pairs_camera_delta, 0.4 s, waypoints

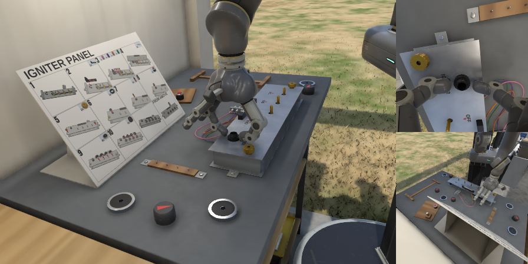R 87 11 782, 8 88 46, -77 -24 59, 35, tips 0 -30 158, 30 125 157, 0 28 160, -30 124 157. Base. Camera 428, -8 -89 -46

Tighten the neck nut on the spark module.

position x=+0 y=+3 z=+1 rotation rx=-4.1 ry=-44.8 rz=-23.4 grip=-1 thumb thumb_x=+0 thumb_y=+0 thumb_z=+0 index index_x=+0 index_y=+0 index_z=+0 middle middle_x=+0 middle_y=+0 middle_z=+0 ring ring_x=+0 ring_y=+0 ring_z=+0
